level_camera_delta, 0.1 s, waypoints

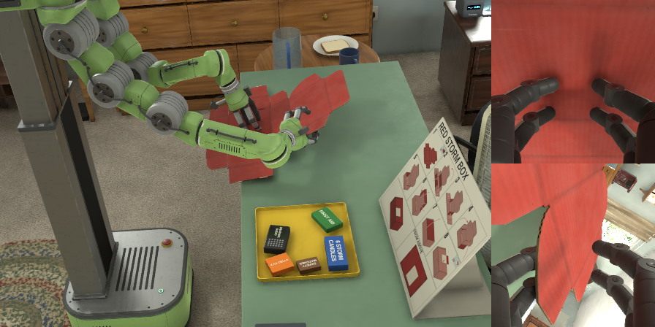R 103 1073 1652, 42 24 87, -36 -84 40, 41, tips 18 -29 147, 18 28 147, -18 28 147, -18 -28 146. L -63 1144 1774, 38 92 1, -1 -1 100, 33, tips 19 26 146, 18 -23 145, -18 -28 146, -18 27 146. Base. Camera 1172, -4 59 81, 100 8 0

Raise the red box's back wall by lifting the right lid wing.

R501500500500500501497t500504499i500501501m500501500r500501500 L500510501499500501519t500505502i500487503m500501500r500500500 B500500500
